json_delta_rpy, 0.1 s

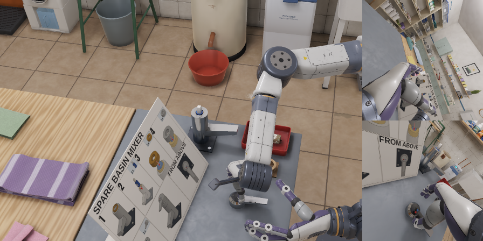R 543 2 67, 0 0 -100, 11 -99 0, 68, tips 15 6 124, 23 88 126, 6 88 125, -10 40 66, -21 39 59. L 520 233 337, 72 -67 15, -69 -70 18, 96, tips 15 12 123, 21 -106 124, 4 -106 125, -13 -107 122, -28 -104 102. Camera 685 781 1218, 0 -68 -73, -99 8 -7

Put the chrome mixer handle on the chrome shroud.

{"right": {"position": {"x": -0.2, "y": 0.4, "z": -1.3}, "rotation": {"roll": 0.0, "pitch": 0.0, "yaw": -0.2}}, "left": {"position": {"x": 0.0, "y": 0.1, "z": 0.0}}}
